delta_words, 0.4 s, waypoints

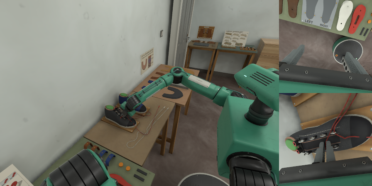R -137 722 813, -43 84 33, 72 54 -44, 5. L -102 449 118, 0 100 0, 41 0 91, 110. Base. Camera 817, -1 54 84, 100 2 0

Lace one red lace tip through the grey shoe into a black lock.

R left 1 down 1 tipnear 4 ccw 3 tipleft 2 close 5 L right 0 B500500500
